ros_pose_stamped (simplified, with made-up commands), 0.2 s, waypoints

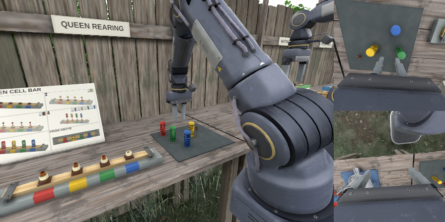R 279 -281 265, 0 0 -100, 0 100 0, 110. L 512 135 105, -1 0 -100, 0 100 0, 32. Base. Camera -71 500 339, 85 -44 -28, -47 -88 -3
right_pose: {position: {x: 0.2793, y: -0.2813, z: 0.2650}, orientation: {x: 0.000, y: -1.000, z: 0.000, w: 0.001}}
right_gripper: {position: 0.1100}
left_pose: {position: {x: 0.5120, y: 0.1352, z: 0.1050}, orientation: {x: -0.002, y: -1.000, z: -0.001, w: 0.004}}
left_gripper: {position: 0.0320}
base: {forward: 0.0000, left: 0.0000, turn_left: 0.000}

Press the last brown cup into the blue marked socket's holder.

right_pose: {position: {x: 0.2792, y: -0.2813, z: 0.2650}, orientation: {x: 0.000, y: -1.000, z: 0.000, w: 0.000}}
left_pose: {position: {x: 0.5251, y: 0.0847, z: 0.1023}, orientation: {x: -0.002, y: -1.000, z: 0.001, w: 0.003}}
base: {forward: -0.0001, left: 0.0000, turn_left: 0.000}
